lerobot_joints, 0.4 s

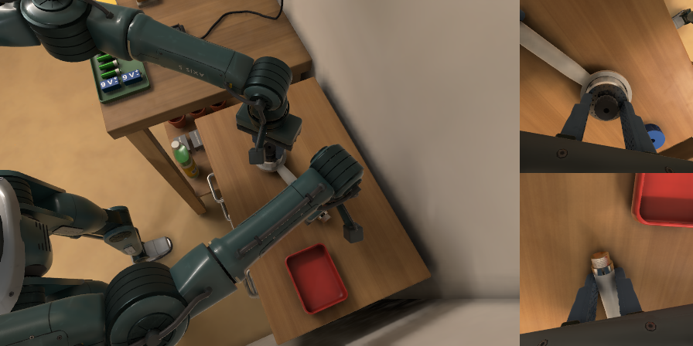R joints 62 8 -45 35 43 -87 -89, 621 -176 16, 0 2 -100, -96 -27 -1, 23. L joints 79 -12 -96 28 -92 79 81, 578 -29 56, -1 0 -100, -66 75 1, 37. Torso joints 505. Base. Camera 472 -304 636, 11 37 -92, 92 -38 -5
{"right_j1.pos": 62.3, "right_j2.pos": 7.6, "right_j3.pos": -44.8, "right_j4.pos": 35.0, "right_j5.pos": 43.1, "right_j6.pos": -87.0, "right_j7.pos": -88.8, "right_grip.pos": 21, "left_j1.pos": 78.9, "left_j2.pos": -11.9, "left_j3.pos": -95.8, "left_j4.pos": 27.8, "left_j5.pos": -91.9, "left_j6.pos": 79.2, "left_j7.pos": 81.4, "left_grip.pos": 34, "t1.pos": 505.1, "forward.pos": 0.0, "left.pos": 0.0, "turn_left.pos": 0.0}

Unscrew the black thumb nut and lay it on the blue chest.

{"right_j1.pos": 62.4, "right_j2.pos": 7.4, "right_j3.pos": -44.8, "right_j4.pos": 34.5, "right_j5.pos": 43.2, "right_j6.pos": -86.9, "right_j7.pos": -88.9, "right_grip.pos": 1, "left_j1.pos": 78.9, "left_j2.pos": -11.3, "left_j3.pos": -96.0, "left_j4.pos": 28.8, "left_j5.pos": -91.7, "left_j6.pos": 78.9, "left_j7.pos": 31.7, "left_grip.pos": 34, "t1.pos": 505.0, "forward.pos": 0.0, "left.pos": 0.0, "turn_left.pos": 0.0}
